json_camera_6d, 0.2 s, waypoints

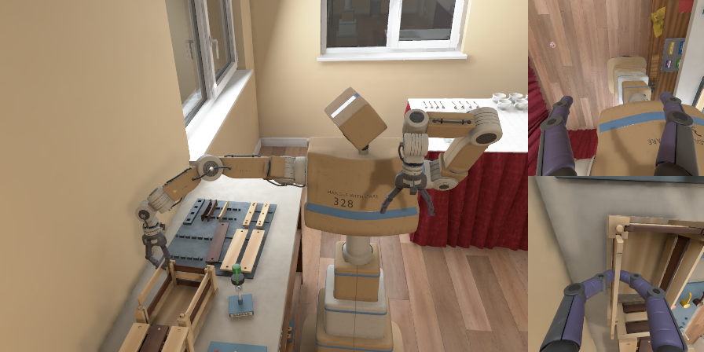R -388 336 1658, 11 91 39, 96 0 -27, 0, tips 0 -8 145, 0 9 145. L 455 111 1408, 6 86 51, -99 -3 17, 126, tips 0 75 146, 0 -74 147. Base. Camera 1271, -6 -86 -50
{"right": {"position": [-0.388, 0.336, 1.658], "rotation": [0.250, -0.409, 0.877, 0.962, 0.003, -0.273], "gripper": 0.000, "thumb": [0.000, -0.008, 0.145], "index": [0.000, 0.009, 0.145]}, "left": {"position": [0.455, 0.111, 1.408], "rotation": [-0.161, 0.508, -0.846, -0.985, -0.030, 0.170], "gripper": 0.126, "thumb": [0.000, 0.075, 0.146], "index": [0.000, -0.074, 0.147]}, "base": [0.000, 0.000, 0.000]}

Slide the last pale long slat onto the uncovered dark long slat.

{"right": {"position": [-0.384, 0.339, 1.661], "rotation": [0.251, -0.400, 0.882, 0.962, 0.006, -0.272], "gripper": 0.000, "thumb": [0.000, 0.018, 0.128], "index": [0.000, -0.029, 0.119]}, "left": {"position": [0.455, 0.111, 1.408], "rotation": [-0.161, 0.507, -0.847, -0.985, -0.030, 0.170], "gripper": 0.126, "thumb": [0.000, 0.075, 0.146], "index": [0.000, -0.074, 0.147]}, "base": [0.000, 0.000, 0.000]}
